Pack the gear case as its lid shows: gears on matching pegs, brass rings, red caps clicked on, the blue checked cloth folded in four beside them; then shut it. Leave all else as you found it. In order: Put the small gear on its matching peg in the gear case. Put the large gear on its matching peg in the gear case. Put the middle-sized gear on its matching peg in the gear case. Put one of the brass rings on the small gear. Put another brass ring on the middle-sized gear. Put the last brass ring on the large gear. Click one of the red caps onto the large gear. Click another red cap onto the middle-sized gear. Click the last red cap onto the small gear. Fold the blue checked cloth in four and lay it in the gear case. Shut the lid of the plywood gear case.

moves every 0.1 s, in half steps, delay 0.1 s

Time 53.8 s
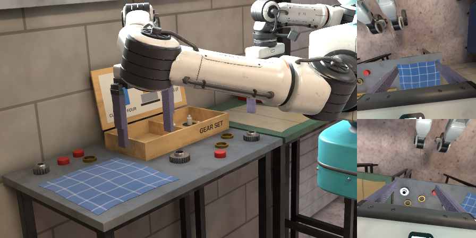C516 R560595590500600500431500427128e628538621 L481590515500600500431500427128e491534441

hold
B505500497
B517500489
B532499479
B545499471
L499502506 B552499466
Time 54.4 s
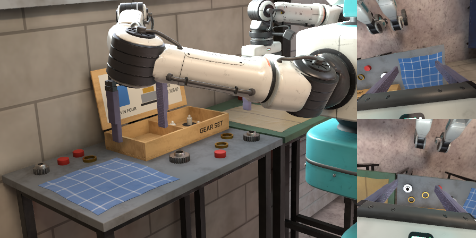C516 R557595602500600500427500432128e627538629 L473590531500600500427500431128e479534457

B554498465
B550498467
R503500501 B540499473
B527500482
R501498494 L501498494 B511500492
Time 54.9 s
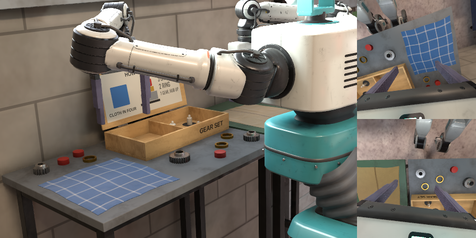C516 R553595626500600500420500440128e625538644 L461590565500600499420500440128e458534491

R499498496
hold
hold
hold
hold
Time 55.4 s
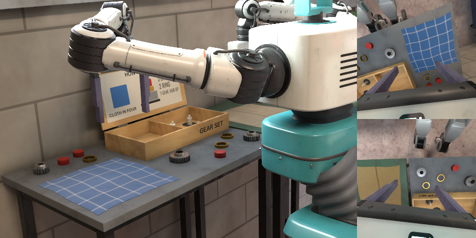C516 R553595626500600500420500440128e625538644 L461590565500600500420500440128e458534491

hold
R506510491505494504460
R514522481507488507460
R524532472512484511460
R527538468516480513500
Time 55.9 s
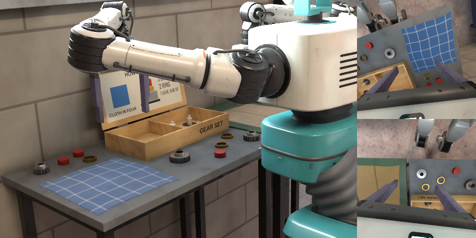C516 R556599622494600506425500434128e629540645 L461590565500600500420500440128e458534491

R522532471512482511500
R516522480507488507460
R508510490502494503460
R501502497500498500477
R500500500500500500500
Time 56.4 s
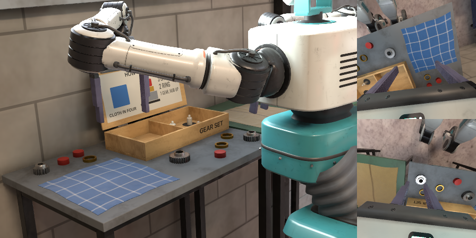C516 R559604618487598512432500427046e634542645 L461590565500600500420500440128e458534491

R500500500
hold
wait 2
L504502502501498497500
L512504507503496493500
L522506512505494489500
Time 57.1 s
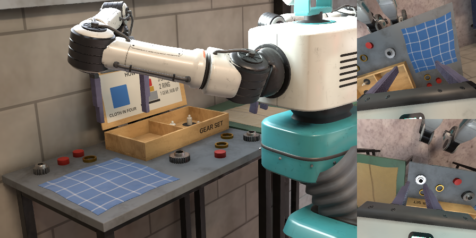C516 R559604618487598512432500427046e634542645 L462590566502600500420502439128e458534491

L532508515507490486500
L538508521508486480500e499504496
L547508527509482474500e500502493
L554504531512478471500e499508491
L561500534513474465500e498512489
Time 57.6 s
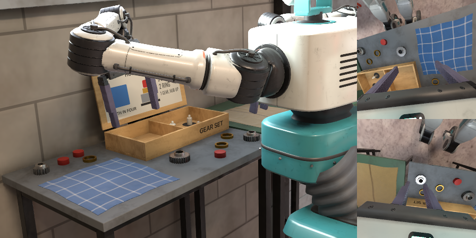C516 R559604618487598512432500427046e634542645 L473592572519598510431521430128e458536490

L565492540512470461500e498514489
L566486545511464455500e498516489
L567476549509460448500e499512491
L563464554506454443500
L556452559502450438500
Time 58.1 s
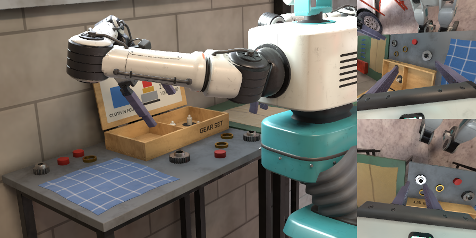C516 R559604618487598512432500427046e634542645 L491588584551580531474549417128e457540488

L542442563501446432500e499518484
L524436565497442427500e500514486
L503430570493438421500e501516483
L477430570487436415500e500520486
L451436567483434410500e501520483
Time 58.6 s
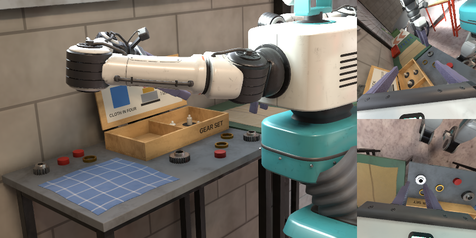C516 R559604618487598512432500427046e634543645 L498571602567539563553534423128e457544484

L426448562480434405500e501522480
L407464552476436398500e502520484
L399476539473440395500
L404488526473448391500
L425502517473458388500
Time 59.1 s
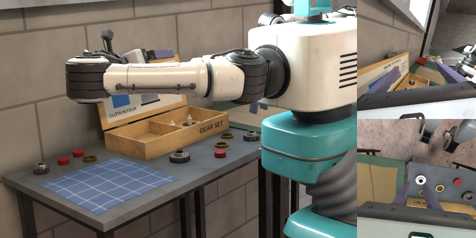C516 R559604618487598512432500427046e634543645 L474560617537506593580447471128e458549479

L446520512472466386500
L461534509472472386500
L473548506471474385500e502506499
L478562500470474383500e501508497
L489576495468474384500e499512496
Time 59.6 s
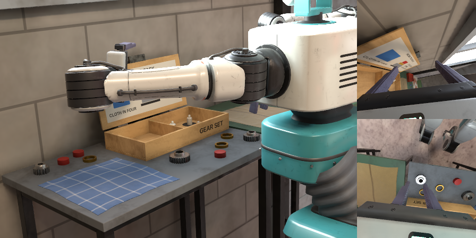C516 R559604618487598512432500427046e634542645 L462569619512507599487401508128e458552478

L498586489466472384500
L502592482462470386500
L481592467457464403500
Re500502500 L447572453455460436500e505498482
L427550441457460464500e507500481
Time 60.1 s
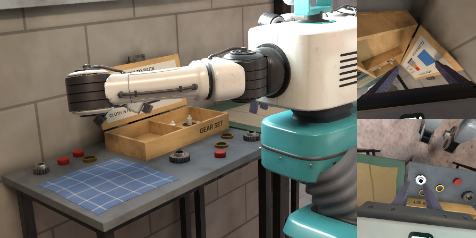C516 R559604618487598512432500427046e634542645 L458593613501536593407466514128e458553476

L423536431459462474500e506496479
L430528424461464478500e505494482
L440526417462464479500e504496481
L448520412464464478500
L461516408467464479500
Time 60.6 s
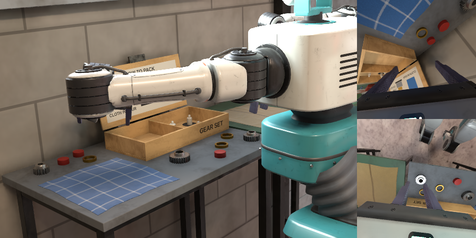C516 R559604618487598512432500427046e634542645 L438603590484572567402493483128e460552470

L469510407469466479500
L478506409471468481500
L485502409471470481500
L492498412473470482500
L497496416474472483500
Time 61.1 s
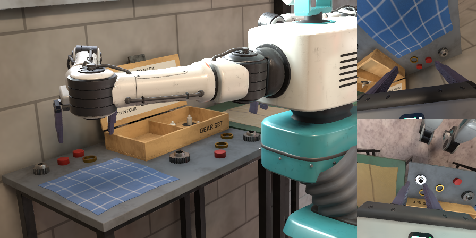C516 R559604618487598512432500427046e634542645 L433604567482589542410502457128e462551465

L500492421476476485500
L503490426478478486500
L506490433481480489500
L507490438482482491500
L508488444483484489500
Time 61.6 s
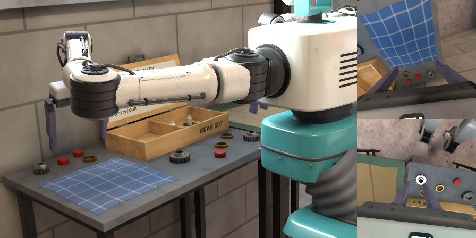C516 R559604618487598512432500427046e634542645 L434601544488598518423502436128e464550462

L509488453487486492500
L508490461488488493500
L507492467491492494500
L505494475492494496500
L503496483493496497500
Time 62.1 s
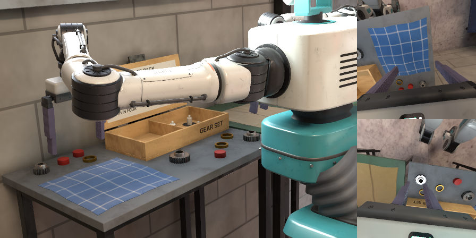C516 R559604618487598512432500427046e634542645 L435599534493599508430501428128e465550460

L503498493
L501500497499498498500
hold
L500500500
hold
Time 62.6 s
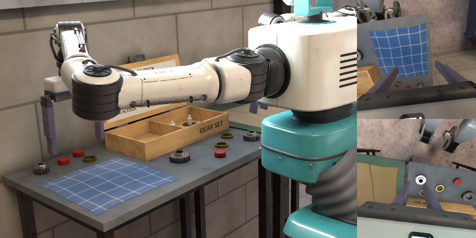C516 R559604618487598512432500427046e634542645 L436598533494600506432500427128e465550461

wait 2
L484506516501500502460
L465514533501500502460
L445524551500500500460e474504558
L431528565
L425530572
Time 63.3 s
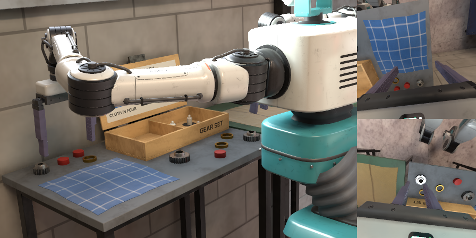C516 R559604618487598512432500427046e634543645 L422604545495600506432501427096e460551473

L423530573501500502460
L422532571499500503460
L424532570501500504478
L435534560
L448534549
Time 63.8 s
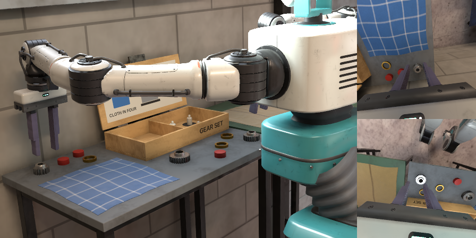C516 R559604618487598512432500427046e634543645 L405612562494600506432500427045e456552500

L468526528
L487516509
hold
L500502500
hold
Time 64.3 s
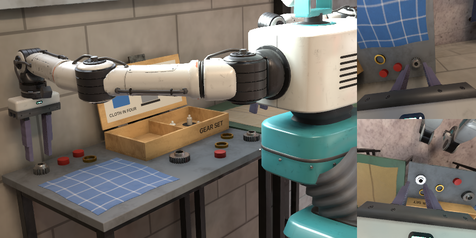C516 R559604618487598512432500427046e634543645 L401616566493600506432500427045e457553507

hold
L500512500
L501526502
L500530500
L500526500
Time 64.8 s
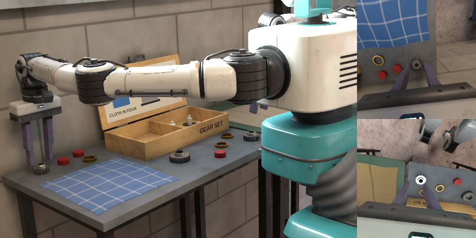C516 R559604618487598512432500427046e634543645 L401621566493600506432500427045e457555507

L500514500
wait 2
L500500500500500500460
L500500500500500500460
L500500500500500500460
hold
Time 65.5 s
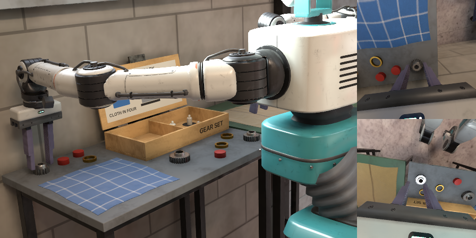C516 R559604618487598512432500427046e634543645 L401622566493600506432500427040e457556507

L500500500500500500471
hold
L500496500
L504478502
L509456506
L531440521e498470501
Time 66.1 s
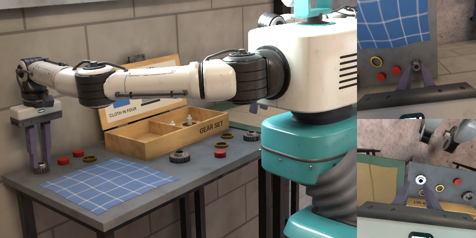C516 R559604618487598512432500427046e634543645 L401619566493600506432500427028e456555506

L555438535
L574456547
L584478554
L588488559
L589490558e504496524
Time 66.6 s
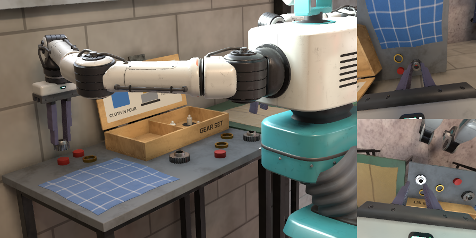C516 R559604618487598512432500427046e634543645 L422608580492600506432499427028e457551507

L589492558e505492533
L589490558e507492539
L589490558e509494542
L589490558e512496543
L589492558e515496548
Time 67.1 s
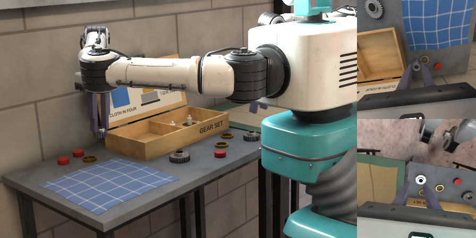C516 R559604618487598512432500427046e634542645 L444606594493600506432499427028e459549518

L589490558e519492554
L589490558
L588490557
L588490557
L589490558
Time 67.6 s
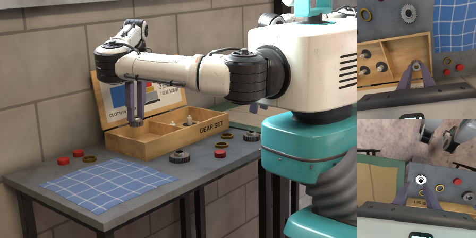C516 R559604618487598512432500427046e634543645 L472603612493600506432499427028e466548535

L589490558e542488563
L589490558502502499500e548486564
L588490559e554488563
L587490558
L588490557
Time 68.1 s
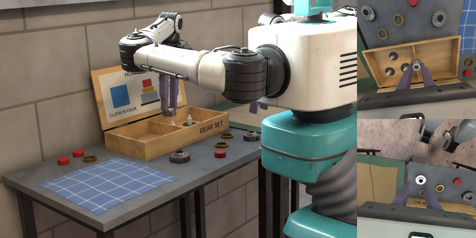C516 R559604618487598512432500427046e634543645 L497600628493600506431500427028e481545553

L585494556
L568516544
L546536529
L522536514
L506522506
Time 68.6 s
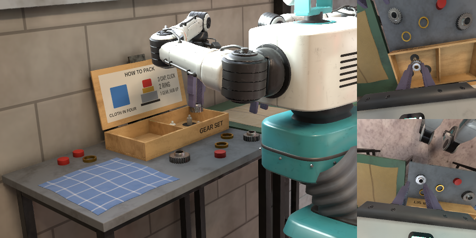C516 R559604618487598512432500427046e634543645 L513605638493600506431500427028e495547563

L500512500
L499508498
hold
hold
L500500500
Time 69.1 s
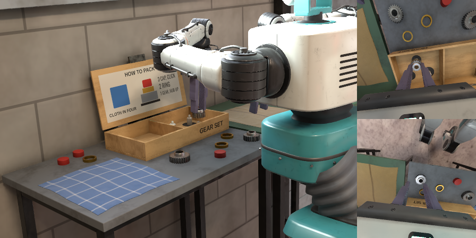C516 R559604618487598512432500427046e634543645 L513608638493600506431500427028e494549563

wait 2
L498510501
L498524501
L498528501
L497526499e498504501
L499526498
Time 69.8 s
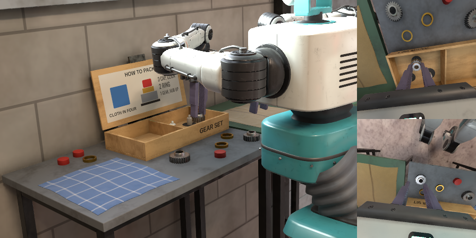C516 R559604618487598512432500427046e634543645 L512614639493600506431500427028e494551563

L500526500
L500526500
L500524500500500500512
L500516500
L500506500
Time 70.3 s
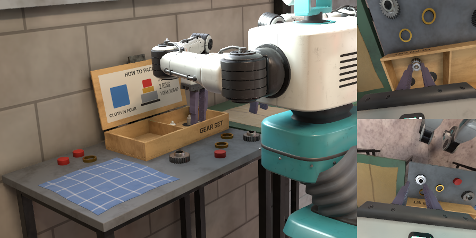C516 R559604618487598512432500427046e634542645 L512620639493600506431500427028e494554563

hold
hold
hold
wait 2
L500480500
L502456499
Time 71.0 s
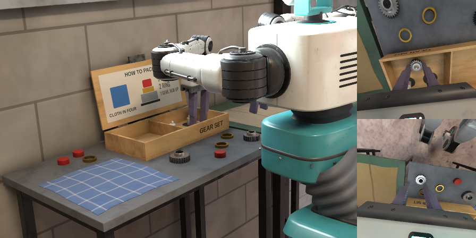C516 R559604618487598512432500427046e634543645 L512619639493600506431500427040e494554563

L499430496
L496420486500500500505
L489448455500502500500
L481486421500506500500e427494448
L474508404499508498500e417502430
